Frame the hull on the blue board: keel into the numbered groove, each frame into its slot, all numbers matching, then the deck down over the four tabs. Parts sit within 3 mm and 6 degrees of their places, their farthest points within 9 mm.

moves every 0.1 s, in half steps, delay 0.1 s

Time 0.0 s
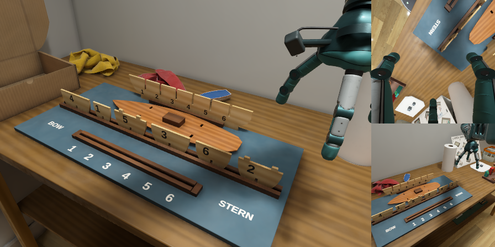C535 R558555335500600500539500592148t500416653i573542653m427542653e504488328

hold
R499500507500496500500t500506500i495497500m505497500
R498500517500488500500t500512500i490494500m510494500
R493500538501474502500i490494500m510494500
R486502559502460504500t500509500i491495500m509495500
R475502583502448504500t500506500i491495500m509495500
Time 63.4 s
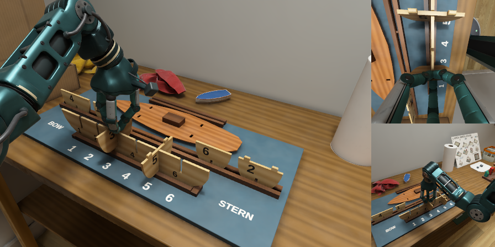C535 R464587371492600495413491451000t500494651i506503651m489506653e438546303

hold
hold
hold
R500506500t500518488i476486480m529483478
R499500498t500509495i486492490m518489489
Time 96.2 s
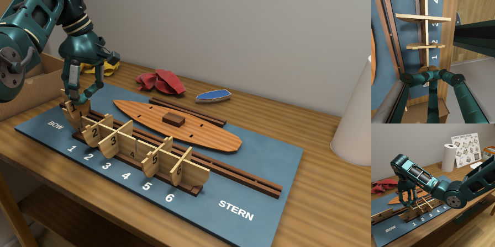C535 R439579386480595475416471454001t500493650i506503651m489506652e434535329

R500526500
R500526500
R500528500
R500526500
R500520500
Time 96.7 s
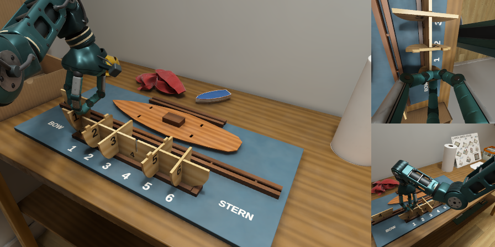C535 R439586387480595475416471454001t500493650i506503651m489506652e434536328

R500512500
hold
hold
R499506498t500518489i476486480m528484480
R499502498t500508495i487492490m517490489
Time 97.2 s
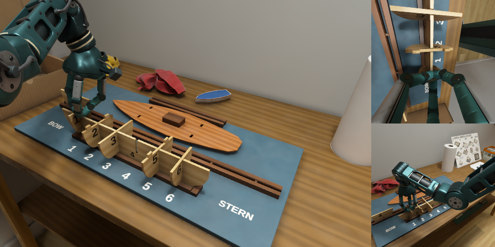C535 R439588387480595476416471454000t500493650i506503651m489506652e434536327

R500500500t500495501i503502499m502499498
Rt500490502i509505501m496502500
Rt500489502i509505501m496502500
Rt500490502i509505502m496502501
Rt500497501i504502501
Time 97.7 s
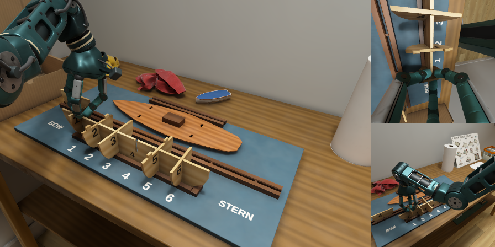C535 R439588387480595475416471454013t500485652i512507652m487508652e434536327

R500498500t500501500i501500500
R500488500
R500478500502500499500i499499500
R500474500505500497500m501500500
R499476498508500494500t500503500i498499500m503498500
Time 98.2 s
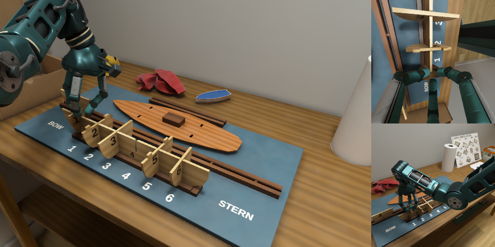C535 R439585387481595476416471454019t500483653i515509652m484509653e434536327

R496486497513500487500t500505500i496498500m505497500
R495496498521502483500t500505500i496498500m505497500
R495502498524502481500t500505500i496498500m505497500
R496502497522502482500t500505500i496497500m505497500
R497502499518502487500t500505500i496497500m505497500
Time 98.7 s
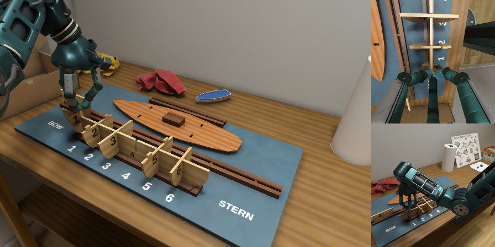C535 R438582387493599491413489452008t500488653i511507652m489506653e431540320

R498502501511500490500t500505500i496497500m506497499
R500508500t500504500i495497500
R500516500t500503499i498499499m504498498
R500522500t500506497i494497497m507496496
R499528498t500509495i490495494m512493493
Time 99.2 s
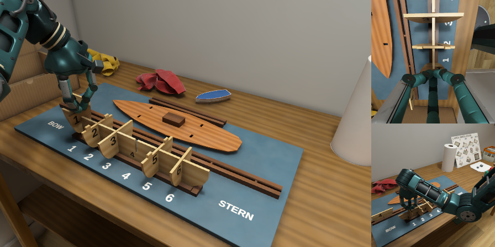C535 R438584387500600500412500452000t500492654i507504653m493504654e429542315

R501528497t500511494i487493492m515492491
R501524497
R499518498
hold
R499518498498500501500
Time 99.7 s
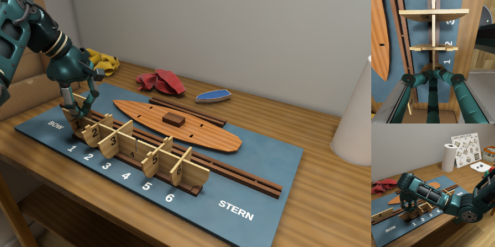C535 R438588387500600501412501452000t500493653i507504652m494503653e430542314

hold
R499516498
R499506498498500501500
R500498500500500500500
R501492502
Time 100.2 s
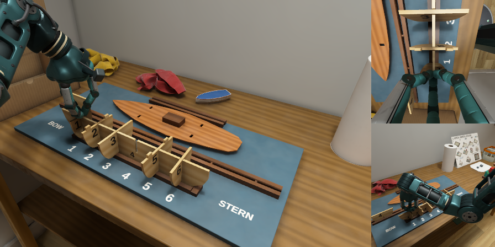C535 R438587387500600501412501452000t500493653i507504652m494503653e430543313

R501490502
R500490500t500506496i492496495m509495494
R499492498t500502498i497498498m503498497
R497486504t500493500i506503500m494504499
R493480517502498504500t500489500i509505500m490505500
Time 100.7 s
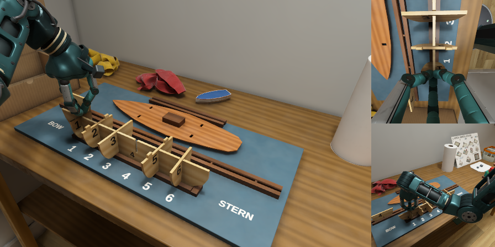C535 R438586387500600502412501452000t500493653i507504652m494504653e430543314

R481484543504494509500
R469494564507492514500
R461500579512490519500
R458500590514488520500
R456500591514488520500
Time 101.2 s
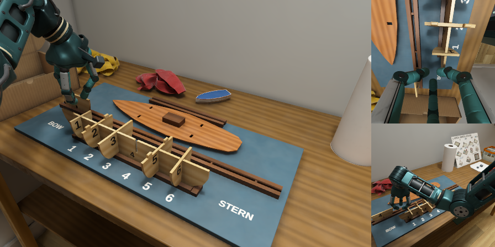C535 R431583400490599507415495447020t500482653i515509652m484509653e429538323

R458500586514488520500
R468508565515478513500
R480516541516468505500
R491522518515460499500
R499524503513458494500
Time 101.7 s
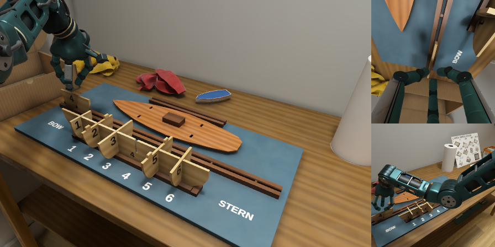C535 R421584420475596515428492431020t500482653i516509652m484509653e429532333

R502520499511468495500
R500514500507478496500
hold
R500502500
hold
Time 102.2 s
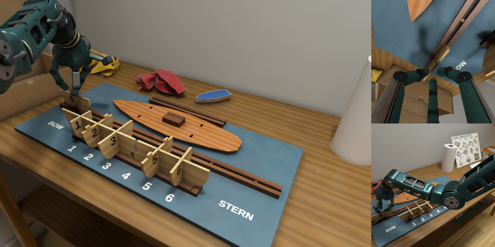C535 R421589421474595516448500414020t500482653i516509652m484509653e430534331

hold
R501512497
R501524497500498500500
R499528498
R500526500t500503500i498499500m503498499
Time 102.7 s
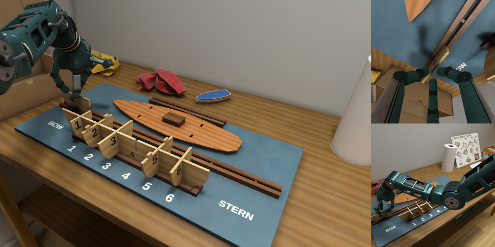C535 R421592421474595515449500414020t500482653i516509652m484509653e430534331

R500516500t500505500i496498500m505497499
Rt500505500
Rt500505500i496498500m504498500
Rt500505500i496498500m504498500
Rt500500499i496497500m500500501
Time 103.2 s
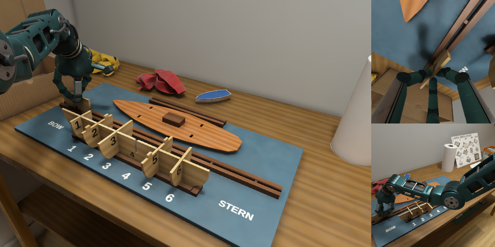C535 R421595421474595516449500414011t500486653i512507653m488507652e430534331

Ri495497500
Rt500500499i494497499m500500499
Rt500506498i494496496m507496496
Rt500515493i483490488m518490489
Rt500523487i474485479m527485481
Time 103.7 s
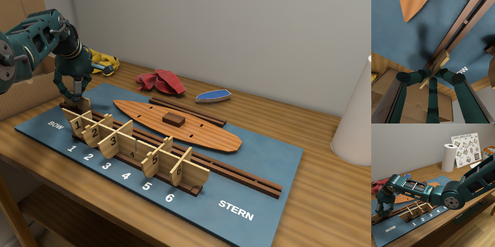C535 R421595421474595515449500414007t500486653i509505653m490506652e430534331

Rt500525484i473484476m526485479
R500498500i474485478m524486481
R500486500
R500470500500502500500t500524485i475485479
R499450498500512500500i475485479
